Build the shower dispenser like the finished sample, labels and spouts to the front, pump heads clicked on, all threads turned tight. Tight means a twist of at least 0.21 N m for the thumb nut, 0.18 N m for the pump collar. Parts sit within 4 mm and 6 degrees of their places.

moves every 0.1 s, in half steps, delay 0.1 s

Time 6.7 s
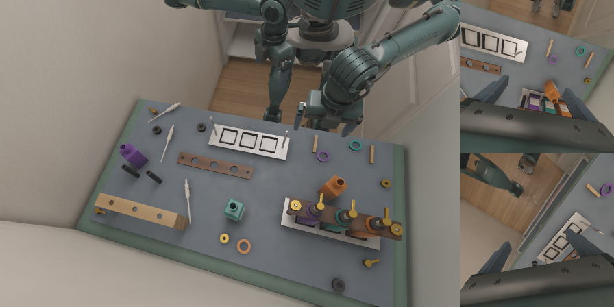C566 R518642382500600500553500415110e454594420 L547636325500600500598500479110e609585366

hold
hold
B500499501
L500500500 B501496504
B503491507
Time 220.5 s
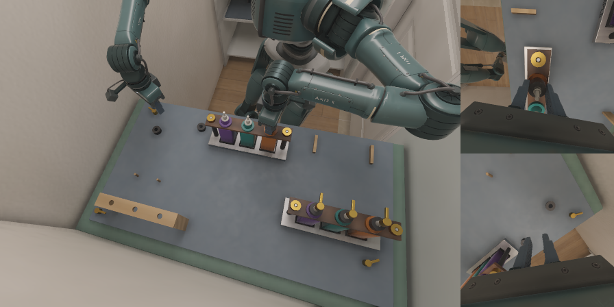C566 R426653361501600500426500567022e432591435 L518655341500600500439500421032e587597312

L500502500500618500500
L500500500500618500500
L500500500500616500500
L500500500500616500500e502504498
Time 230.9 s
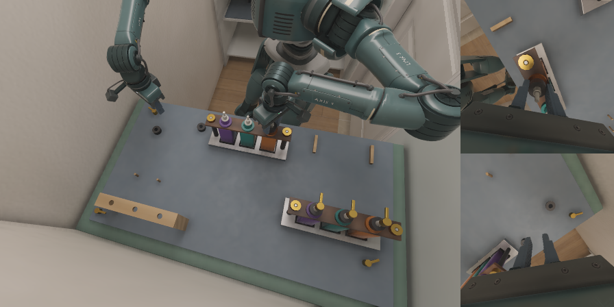C566 R426653361501600500426500567022e432591435 L518656341500600500410500456032e587597312

L500502500500616500500e498500500
L500502500500614500500
L500500500500608500500
L500500500500596500500
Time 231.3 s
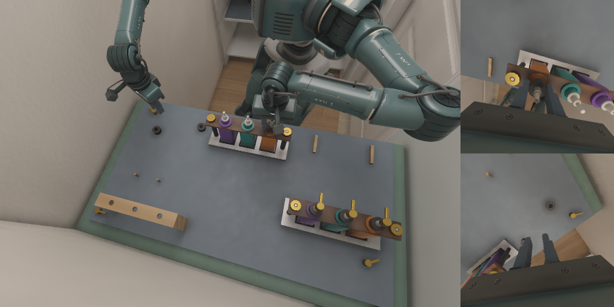C566 R426653361500600500426500567022e432591435 L518657341500600499408500539031e587598312

L500500500500558500500
L500500500500520500500
hold
hold
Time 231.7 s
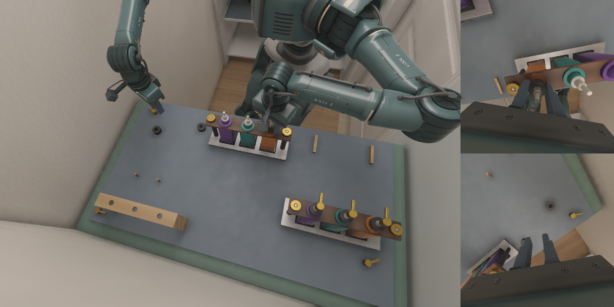C566 R426653361501600500426500567022e432591435 L518657341500600499421500562031e587599312

L500500500500496500510
L500500500500486500509
L500500500500446500500e504492500
L500500500500404500500
L500500500500386500500
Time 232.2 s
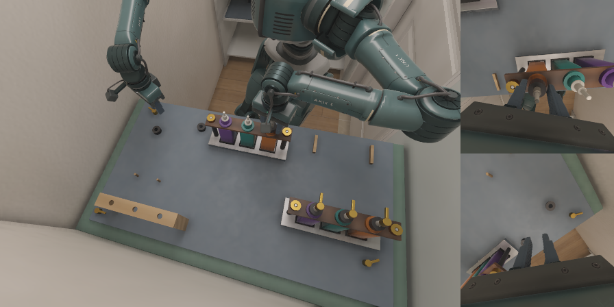C566 R426653361501600500426500567022e432591435 L518657341500600500407500536040e587598312

L500500500500384500500
L500500500500384500500e500492502
L500500500500386500500
L500500500500410500500
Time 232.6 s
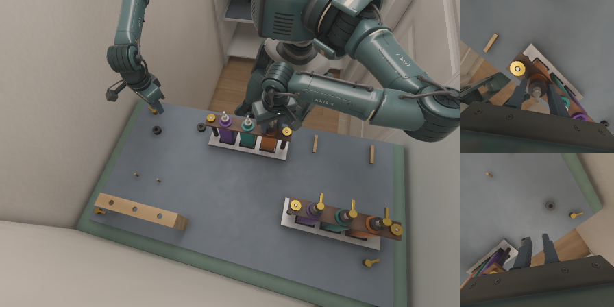C566 R426653361501600500426500567022e432591435 L518657341500600500413499451040e587597312

L500500500500440500500
L500500500500472500500
L500500500500504498484
L500500500500552498500
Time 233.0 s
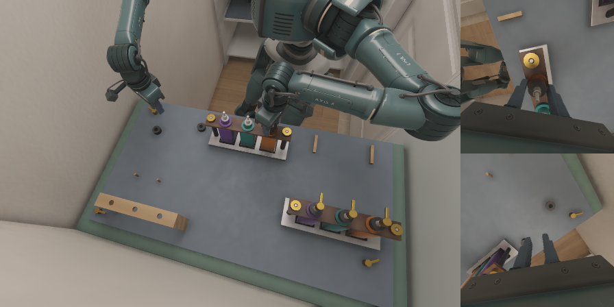C566 R426653361501600500426500567022e432591435 L518657341500600500437499423040e587597312

L500500500500596500500e500498500
L500500500500612502500
L500500500500608502500
L500500500500580500500
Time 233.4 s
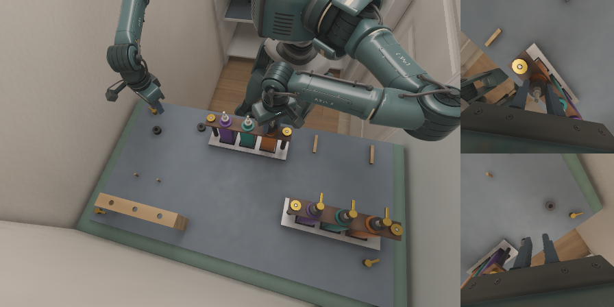C566 R426653361500600500426500567022e432591435 L518657341500600499402500481031e587598312

L500500500500552500490
L500500500500524500500
hold
L500500500500502500500
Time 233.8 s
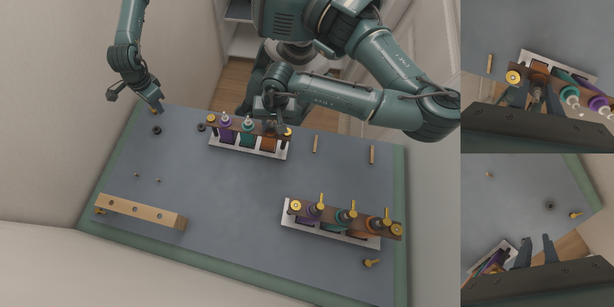C566 R426653361501600500426500567022e432591435 L518657341500600499401500513031e587599312

hold
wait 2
L500500500500502500510
hold
hold
